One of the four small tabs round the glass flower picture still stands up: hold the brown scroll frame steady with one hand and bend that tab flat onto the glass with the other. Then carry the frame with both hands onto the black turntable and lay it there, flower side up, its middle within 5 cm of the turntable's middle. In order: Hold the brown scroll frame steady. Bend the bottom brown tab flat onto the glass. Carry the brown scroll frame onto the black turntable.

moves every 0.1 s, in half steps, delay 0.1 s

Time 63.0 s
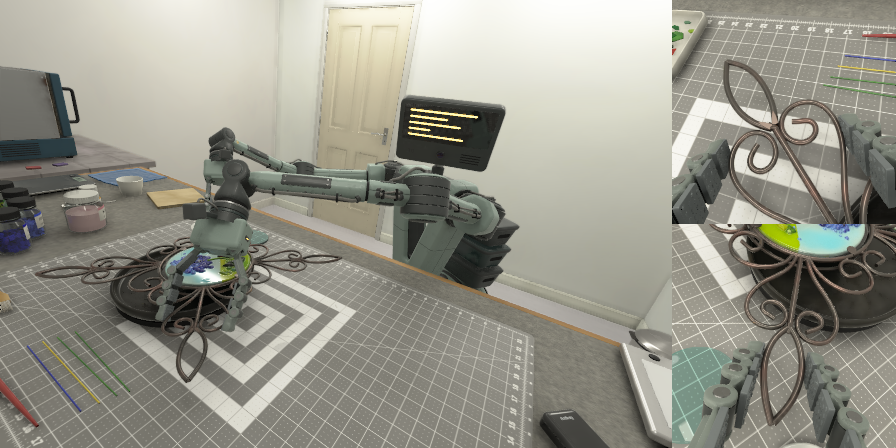C523 R431584437518571432403501475035e476573534 L455585343492571430401501512090e545542388

R479518505 L467514504
R494520501500504500500 L488516500
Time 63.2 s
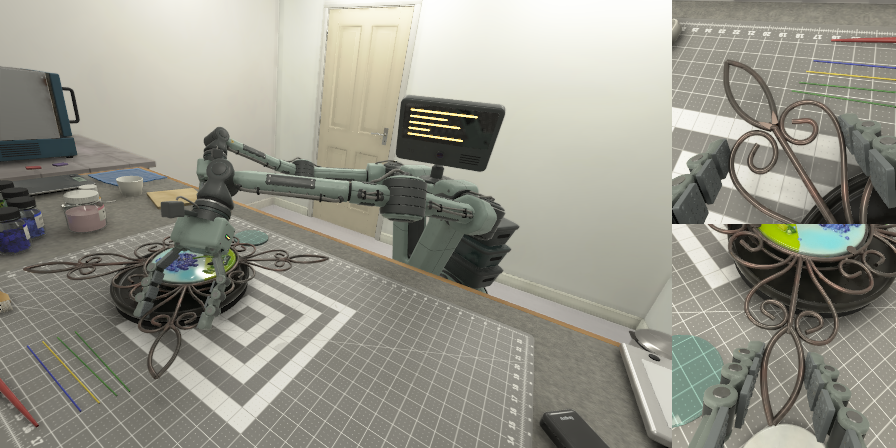C523 R425585438516571431402501478035e476572532 L447587344490571430401501515090e537547395

R500518500 L498514500
R502514500 L502510500
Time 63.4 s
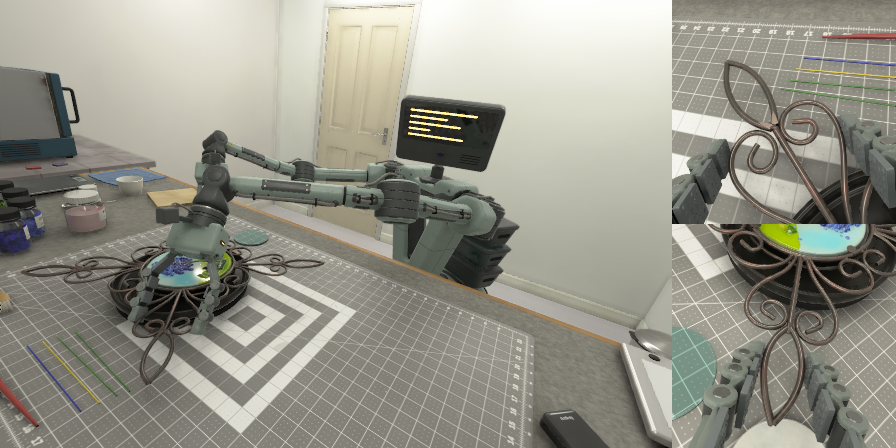C523 R425588438515571431402501479035e476574533 L445590344489571430401501516090e537548395

R502510500 L502506500
R502504500 L502500500
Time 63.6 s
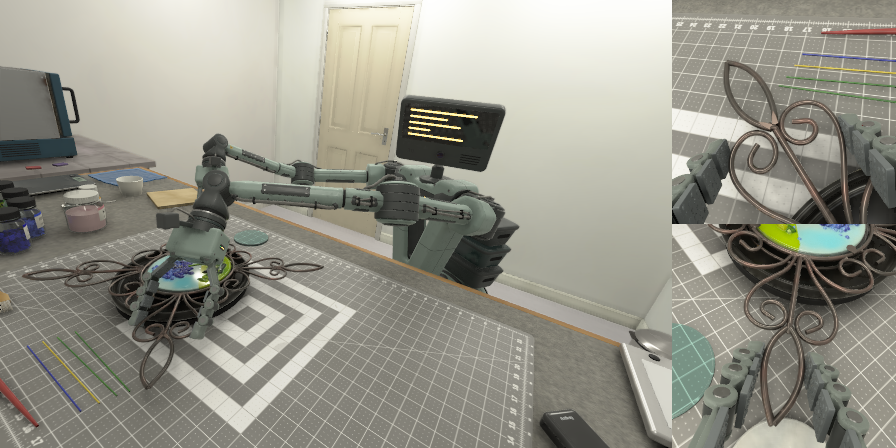C523 R425590438515571431402501480035e476575533 L445591344489570430401500516090e537549395

hold
R502502500500500500500
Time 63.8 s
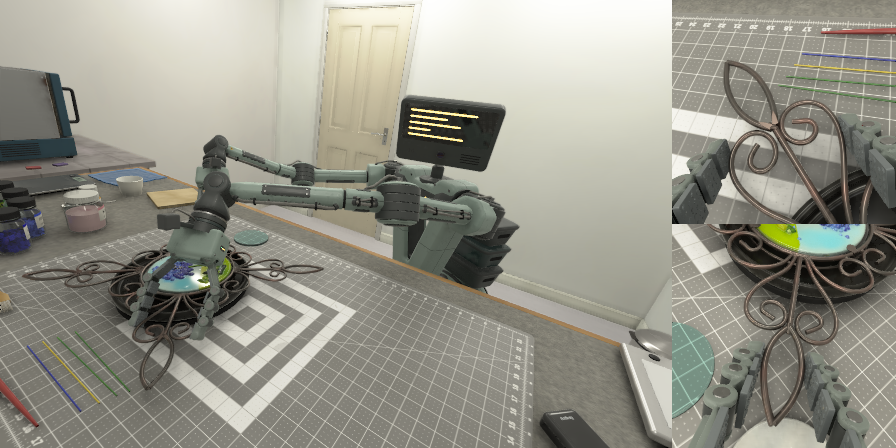C523 R425590438515571431402501480035e476575533 L445591344489570430401500516090e537549395

hold
R500498500 L500496502
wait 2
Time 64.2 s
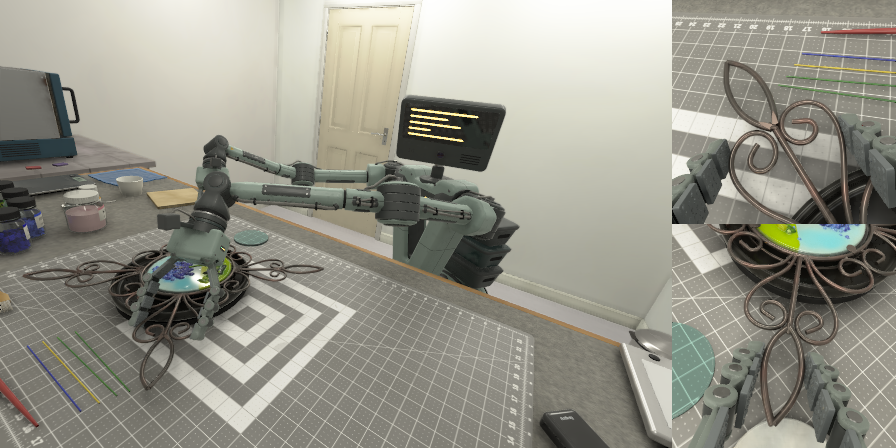C523 R425590438515571431402501480035e476575533 L446591344489570430401500516090e537549395

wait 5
R500498502500500500528 L502496502500500500526
R502500500 L502498500
hold
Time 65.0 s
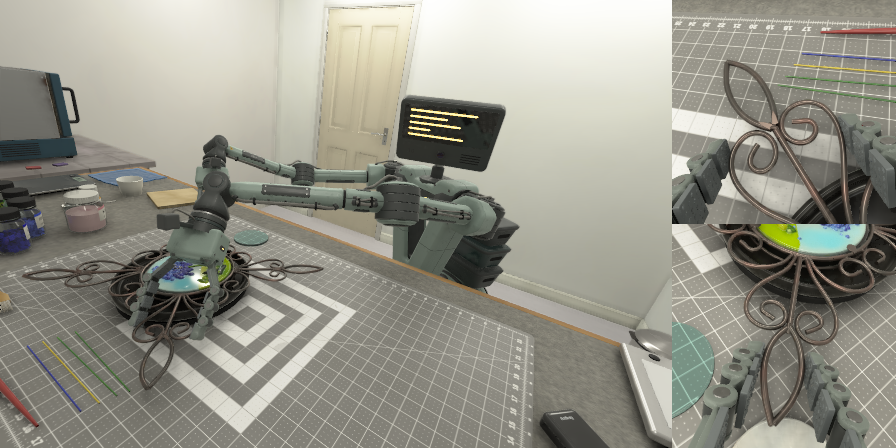C523 R425590438515571431402501479035e476575533 L445591344489570430401500516090e537549395

hold
R500500500
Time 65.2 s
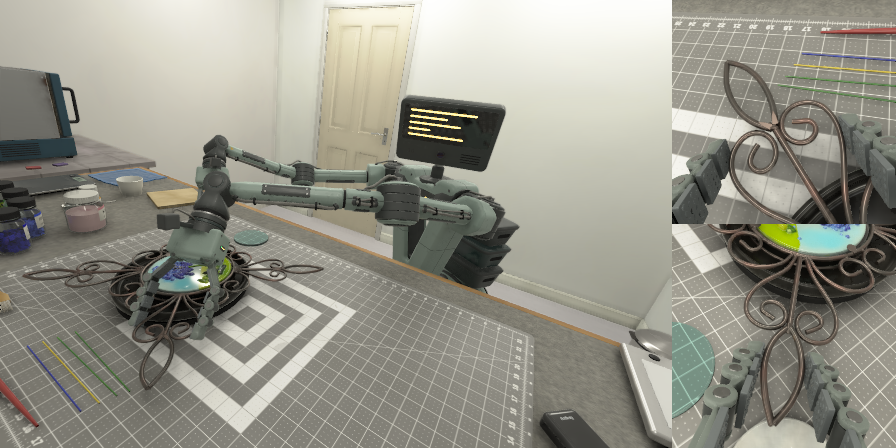C523 R425590439515571431402501480035e476575533 L445591344489570430401500516092e537549395

hold
L500502500
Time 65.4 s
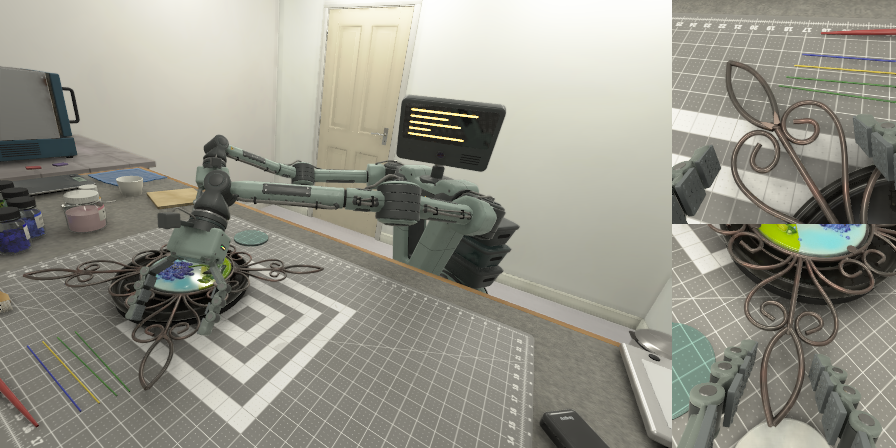C523 R425590438515571431402501480060e476575533 L446591344489570430401500516116e537548395

L500502500
hold
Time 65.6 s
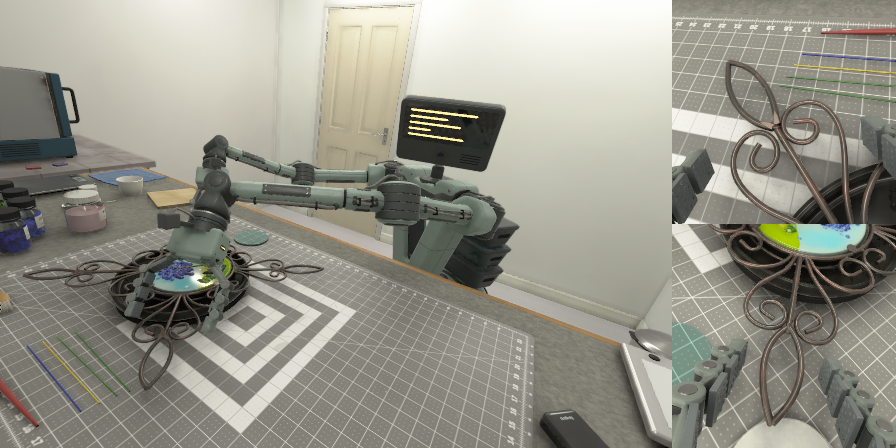C523 R425590438515571431402501480063e476575533 L446591344489570430401500516116e537549395

R500494500 L500496500
R500488502 L500488500
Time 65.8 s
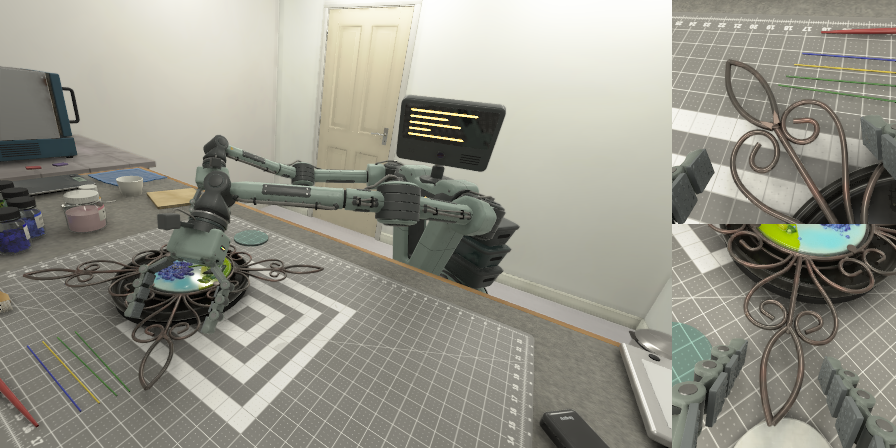C523 R425590438515571431402501480063e476575533 L446591344489570430401500516116e537548395

R499472506 L501472506
R496452512 L502454512
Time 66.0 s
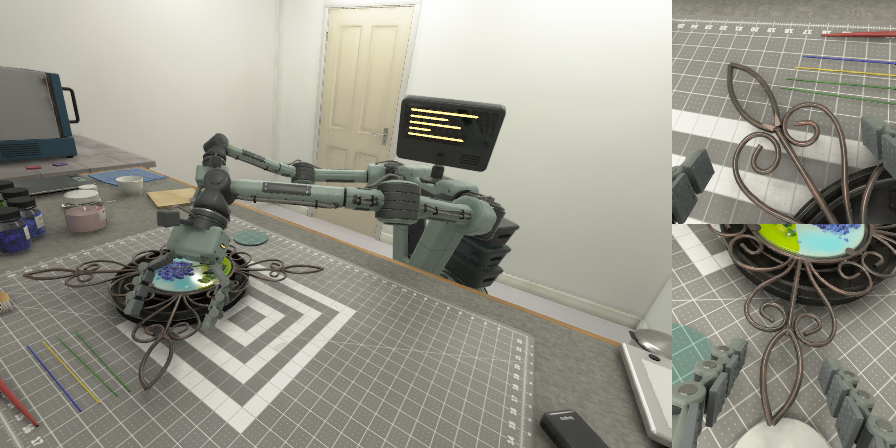C523 R425588439515571431402501479063e476574533 L446589344489570430401500516116e537548395

R495438524 L505438525
R493432535 L507430537
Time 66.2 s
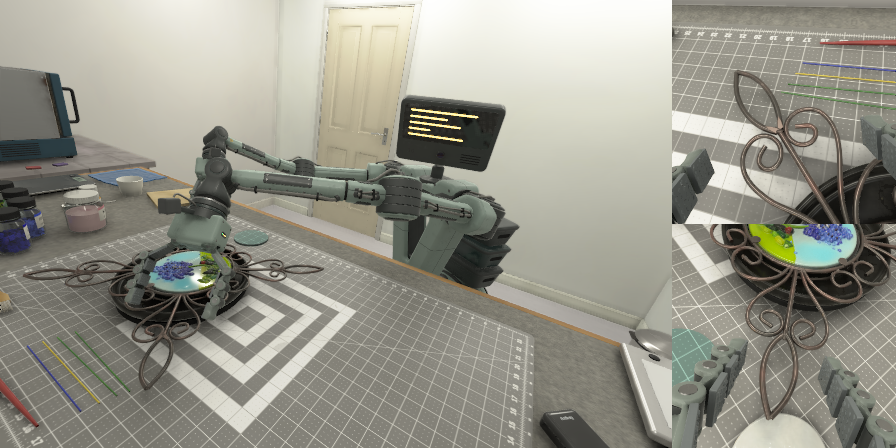C523 R424582440515571431402501479063e476571533 L446583345489570430401500516116e537546396

R490434541 L506434541
R491440539 L505440539
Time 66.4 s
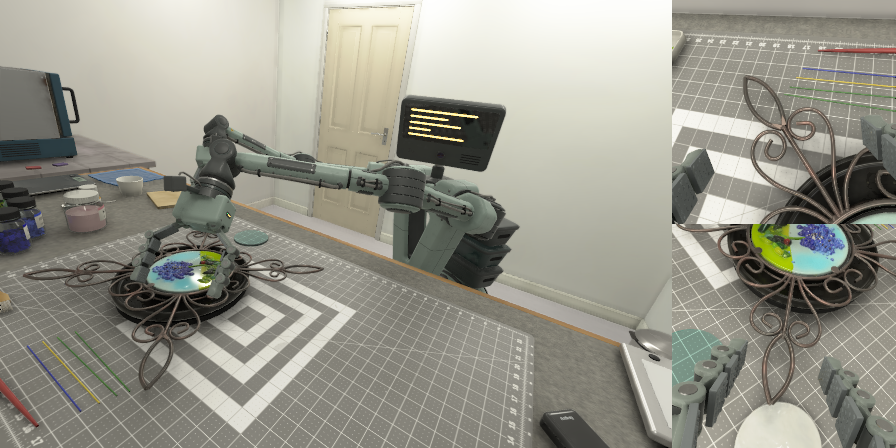C523 R423573446515571431402501480063e476565534 L447574351489570430401500516116e539540397

R494454527 L504456529
R496472518 L501470518
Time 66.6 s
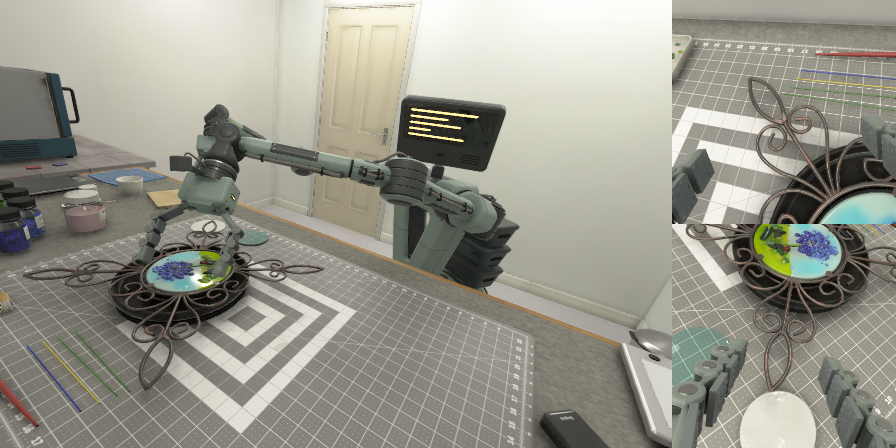C523 R422568449515571431402501480063e476563535 L447570354489570430401500516116e539538398

R497488508 L501486508
hold
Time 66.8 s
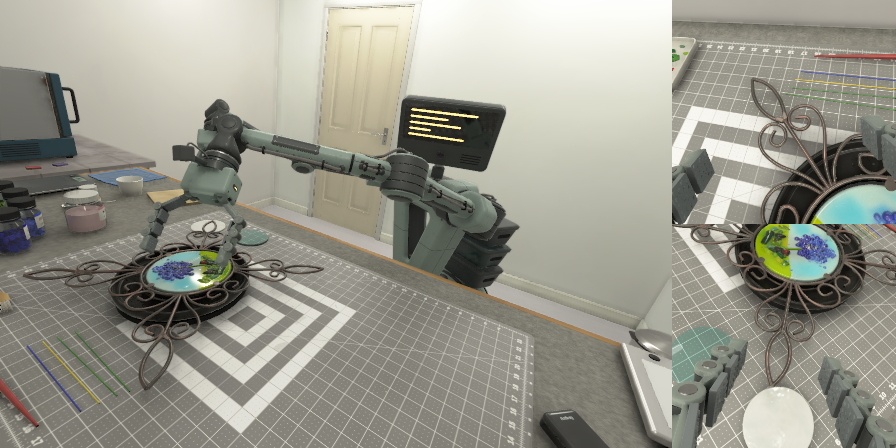C523 R422566450515571431402501480063e476560535 L448567356489570430401500516116e539536399

R500498500
hold
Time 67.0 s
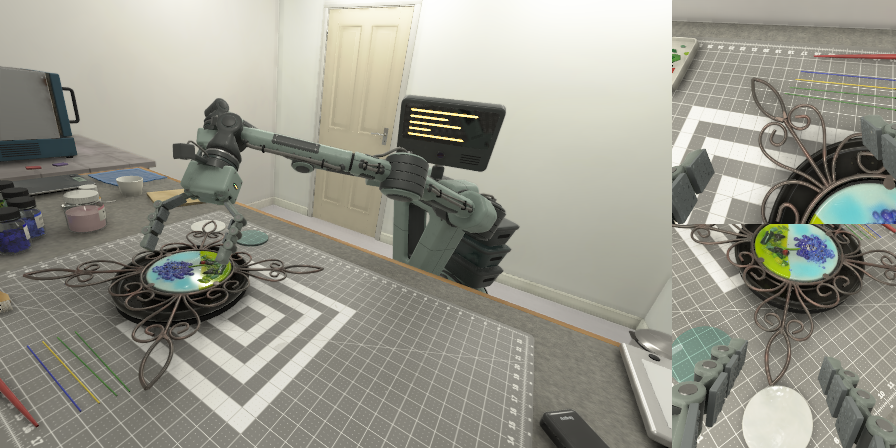C523 R422565450515571431402501480063e476560535 L448567356489570430401500516116e539536399

hold
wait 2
L498502498
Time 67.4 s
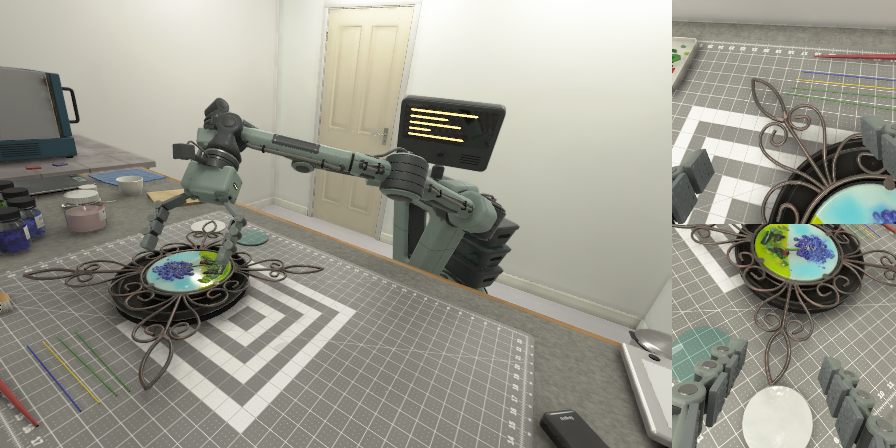C523 R422565450515571431402501480063e476560535 L448567356489570430401500516116e539536399

hold
hold
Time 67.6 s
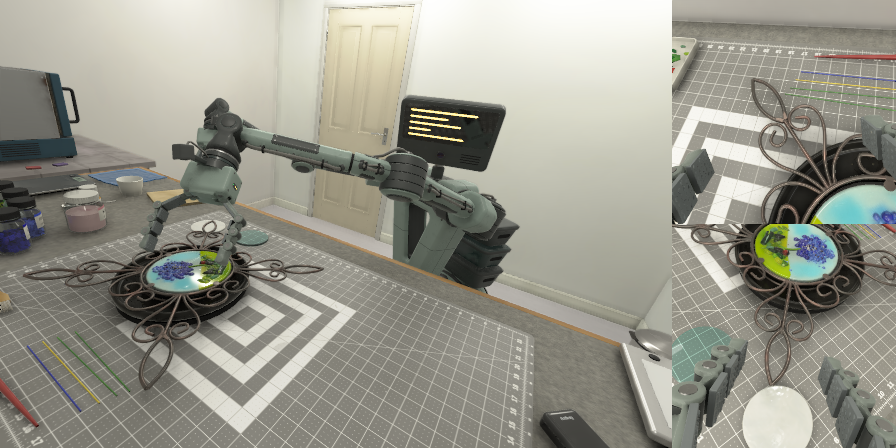C523 R422565450515571431402501480063e476560535 L447567355489570430401500516116e538536400

hold
hold
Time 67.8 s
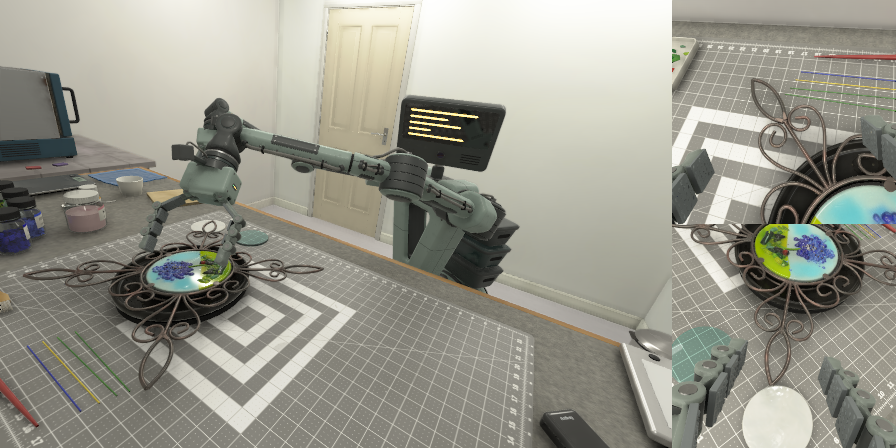C523 R422565450515571431402501480063e476560535 L447567355489570430401500516116e538536400

hold
hold
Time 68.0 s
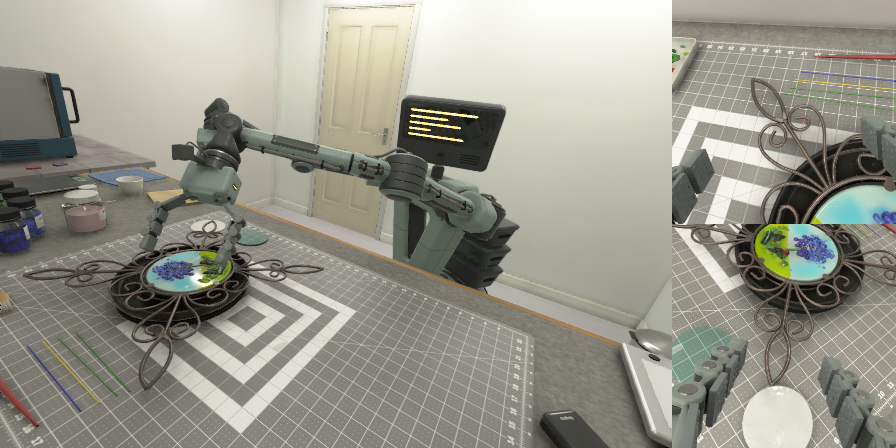C523 R422565450515571431402501480063e476560535 L447567356489570430401500516116e538536400

hold
hold
